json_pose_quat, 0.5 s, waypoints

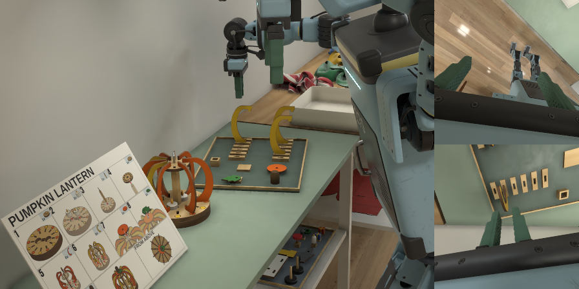R 358 -688 192, -1 1 -100, 20 98 0, 20. L 322 288 531, 0 0 -100, 0 -100 0, 110. Base. Camera 407 1362 812, 1 -93 -36, -100 0 -5
{"right": {"position": [0.358, -0.688, 0.192], "rotation": [0.007, -0.102, -0.995, -0.002], "gripper": 0.020}, "left": {"position": [0.322, 0.288, 0.531], "rotation": [0.000, -1.000, 0.000, -0.001], "gripper": 0.110}, "base": [0.000, 0.000, 0.000]}

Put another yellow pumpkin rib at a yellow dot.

{"right": {"position": [0.355, -0.692, 0.140], "rotation": [0.004, -0.097, -0.995, 0.002]}, "left": {"position": [0.323, 0.288, 0.531]}}
